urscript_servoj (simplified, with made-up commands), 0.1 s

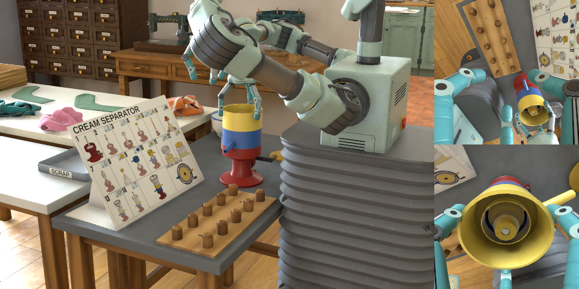R joints 106 15 -83 108 -112 117 20, 397 -3 223, 0 0 -100, -82 -58 0, 116, tips 0 -68 148, 58 32 147, -57 31 147. L joints 135 49 -94 105 -108 142 18, 371 258 382, 0 0 -100, 98 19 0, 67, tips 0 42 146, 36 -21 146, -36 -21 147. Torso joints 225. Base. Camera -326 1525 675, 45 -84 -32, -88 -47 0
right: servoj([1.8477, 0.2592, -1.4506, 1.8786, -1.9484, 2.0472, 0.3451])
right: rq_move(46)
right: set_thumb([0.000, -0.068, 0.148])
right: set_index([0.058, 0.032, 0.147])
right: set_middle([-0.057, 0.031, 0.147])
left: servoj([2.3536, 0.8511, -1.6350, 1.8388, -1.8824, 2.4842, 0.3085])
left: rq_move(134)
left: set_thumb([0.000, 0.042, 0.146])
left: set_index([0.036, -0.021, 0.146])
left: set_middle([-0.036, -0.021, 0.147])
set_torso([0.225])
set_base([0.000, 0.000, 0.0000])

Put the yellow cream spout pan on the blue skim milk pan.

right: servoj([1.8457, 0.2580, -1.4530, 1.8757, -1.9488, 2.0459, 0.3434])
right: set_thumb([0.000, -0.070, 0.148])
right: set_index([0.059, 0.032, 0.147])
right: set_middle([-0.059, 0.032, 0.147])
left: servoj([2.3530, 0.8506, -1.6357, 1.8374, -1.8827, 2.4838, 0.3077])
left: set_index([0.036, -0.020, 0.146])
left: set_middle([-0.037, -0.021, 0.147])
set_base([0.000, 0.000, -0.0003])
